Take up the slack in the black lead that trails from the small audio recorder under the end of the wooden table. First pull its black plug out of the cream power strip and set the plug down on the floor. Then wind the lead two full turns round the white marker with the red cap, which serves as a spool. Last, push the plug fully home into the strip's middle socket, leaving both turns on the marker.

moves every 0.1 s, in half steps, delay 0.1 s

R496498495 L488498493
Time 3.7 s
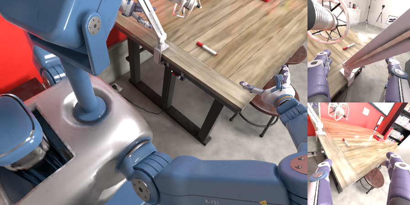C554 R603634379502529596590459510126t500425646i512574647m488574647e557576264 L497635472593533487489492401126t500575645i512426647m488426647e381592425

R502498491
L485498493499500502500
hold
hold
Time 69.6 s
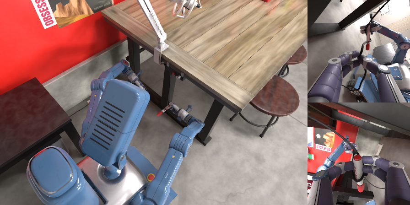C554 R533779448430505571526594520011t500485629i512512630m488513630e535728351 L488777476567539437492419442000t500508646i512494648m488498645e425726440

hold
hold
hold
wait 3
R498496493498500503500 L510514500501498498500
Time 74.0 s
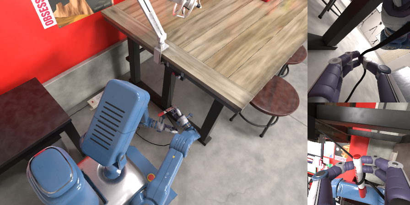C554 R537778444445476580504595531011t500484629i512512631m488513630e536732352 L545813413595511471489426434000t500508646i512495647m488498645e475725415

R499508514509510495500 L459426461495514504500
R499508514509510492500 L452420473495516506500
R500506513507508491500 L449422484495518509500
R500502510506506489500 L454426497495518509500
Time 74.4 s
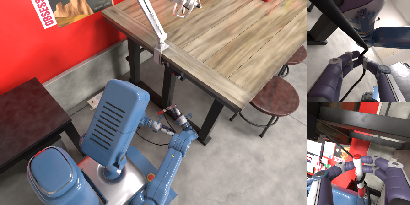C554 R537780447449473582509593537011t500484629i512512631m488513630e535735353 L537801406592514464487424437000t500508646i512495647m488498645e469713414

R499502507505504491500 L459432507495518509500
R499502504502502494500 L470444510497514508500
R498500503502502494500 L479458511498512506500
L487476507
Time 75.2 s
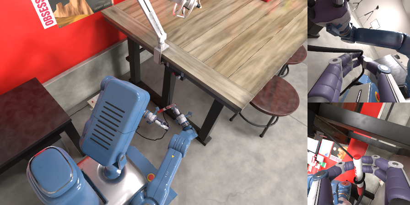C554 R538780450450474582518590540011t500484629i512512631m488513630e535736354 L527785407585519450484420442000t500508646i512495647m488498645e447699417

R498498499500498497500 L494478508499504504500
R497498500502498494500 L487458517498510506500
R497496500502498491500 L481440528497516510500
R498496499500498490500 L478430538497518513500
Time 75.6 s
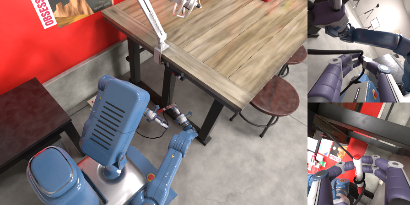C554 R537780450448475582519589540011t500484629i512512631m488513630e535737354 L525779409581521446484419444000t500508646i512495647m488498645e440696417

R498492496499496489500 L472422549496520515500
R496492492496494489500 L469426560498522516500
R497490488493490489500 L467432568497522518500
R496488482490488490500 L466438573498522516500
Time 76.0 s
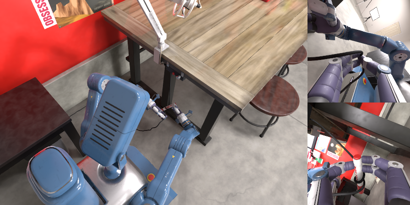C554 R537779450445479581524589539011t500484629i512512631m488513631e536735353 L520766418571527435484416447000t500507646i512495647m488498645e431694418

R494484478488486493500 L463452580498520516500
R492482474486484495500 L465466584499516514500
R493480469481482498500 L465486581500512510500
R494482468482480501500m500481487 L469506570501508506500
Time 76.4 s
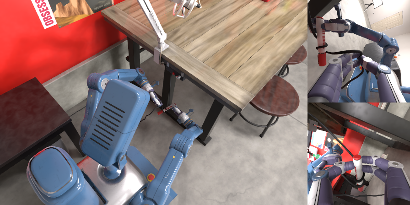C554 R536776445435490576525591533011t500484629i512512630m488513631e536727350 L511755437557534425487414451000t500508646i512495647m488498645e431700424

R495484474484484505500 L475518552
R496488479488488506500 L483522532
R495492486493492502500 L491514515501498498500
R498498493
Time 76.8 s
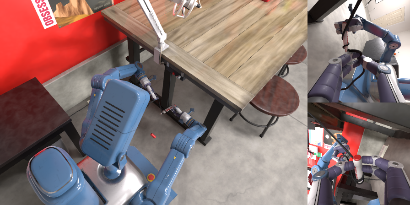C554 R535774440429496570520595525011t500484629i512512631m488513631e537724348 L506759447554535424487414451000t500508646i512495647m488498645e432706429

R498496496500498500500
hold
hold
R498498499 L490502487
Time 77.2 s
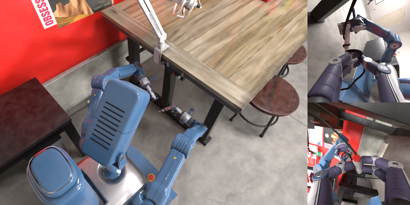C554 R535774440428497569520595525011t500484630i512512630m488513631e537724348 L506760448555535424487414451000t500507646i512495647m488498645e432706429

Ri500484491m500480486 L478508476501500498500
L470512464502498497500
L465516457504498495500
L458520450504498495500
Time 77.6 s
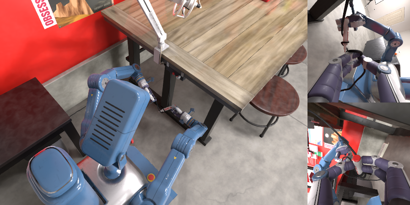C554 R535774440428497569520595525011t500484630i512512630m488513631e538724348 L503761443555535425487414450000t500508646i512495647m488498645e426704428

L456524446504498495500
L464532442503498492500
L473542444505498491500
L483552447506498492500
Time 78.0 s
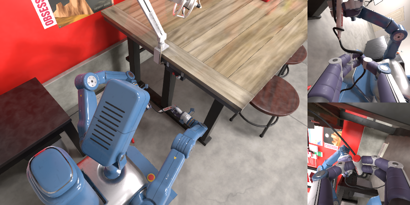C554 R535774440428497569520595525011t500484630i512512630m488513631e538724348 L495767432559534426483416448000t500507646i512495647m488498645e410703427

L490554451506496492500
L494560452506496489500
L499562459506496489500
L508566471507496488500
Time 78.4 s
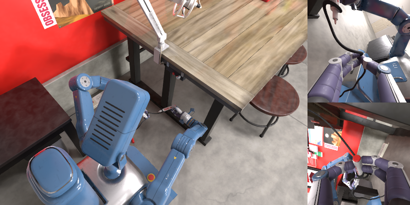C554 R535774440428497569520595525011t500484630i512512630m488513631e538724348 L493781420564532430477420444000t500507646i512495647m488498645e402710430

L515568484509494485500
L523570493511494483500
Ri500484492m500480485 L527568501511494483500
L529566508509492482500
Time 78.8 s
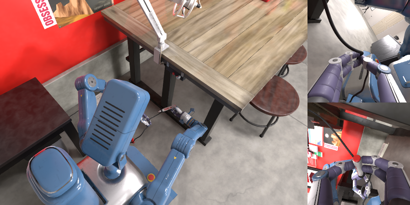C554 R535774440428497569520595525011t500484630i512512630m488513631e537724348 L497794417569529433472426439000t500507646i512495647m488499645e410713433

L532564514509492482500
L532556527511492483500
L533550539510492480500
L533542546510492480500
